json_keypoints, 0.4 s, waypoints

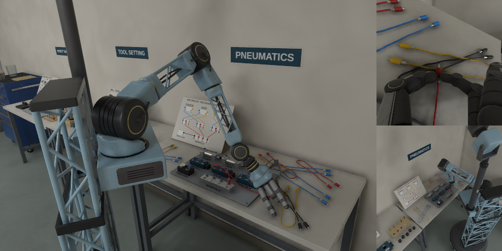R 696 25 13, 52 -48 -71, -55 -82 15, 5, tips 0 -17 158, 30 118 163, 0 12 160, -30 121 160. Camera 58 -880 795, 23 90 -37, 96 -27 -6
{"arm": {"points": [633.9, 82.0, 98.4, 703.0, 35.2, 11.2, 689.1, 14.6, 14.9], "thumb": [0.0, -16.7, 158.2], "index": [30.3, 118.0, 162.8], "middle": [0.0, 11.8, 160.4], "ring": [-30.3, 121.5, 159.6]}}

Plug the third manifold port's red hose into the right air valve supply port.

{"arm": {"points": [633.0, 81.6, 116.0, 700.7, 32.7, 29.3, 689.6, 16.3, 32.2], "thumb": [0.0, -11.6, 155.2], "index": [30.3, 116.1, 164.6], "middle": [0.0, 2.8, 155.4], "ring": [-30.3, 113.0, 165.9]}}
